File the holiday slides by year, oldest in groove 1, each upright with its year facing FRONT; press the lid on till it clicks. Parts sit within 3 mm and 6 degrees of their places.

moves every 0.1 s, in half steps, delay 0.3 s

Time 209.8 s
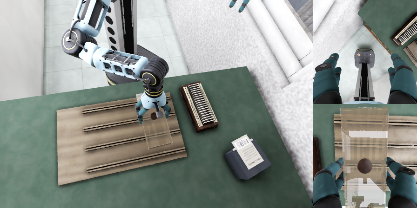C567 R515665309505597475403499475085t518450632i519551632m481551632r481449632e446632359 L591606405500600500446500416112t519566631i519434631m481434631r481566631e586565481

R619500554
R619498554
R616498555499496497500
R607500552
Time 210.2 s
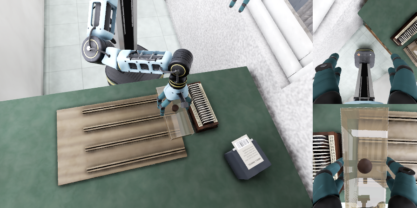C567 R536665318506597475404499473085t518450632i519551632m481551632r481449632e461636357 L591606405500600500446500416112t519566631i519434631m481434631r481566631e586565481

R596502546
R576506537
R556508528
R532512518e528494505
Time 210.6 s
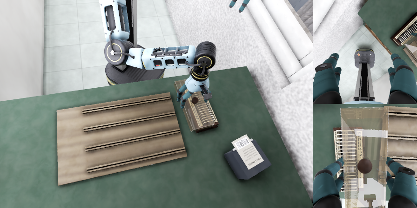C567 R555666327507597475404499472085t518450632i519551632m481551632r481449632e480639359 L591606405500600500446500416112t519566631i519434631m481434631r481566631e585565481

R516510510
R504508506500498500500
hold
hold
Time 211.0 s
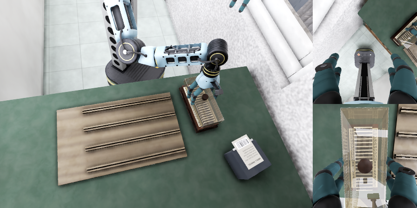C567 R565667331507597475404500472085t518450632i519551632m481551632r481449632e490638361 L591606405500600500446500416112t519566631i519434631m481434631r481566631e585565480

hold
R499510502
R499520502
R499526504
R499526504
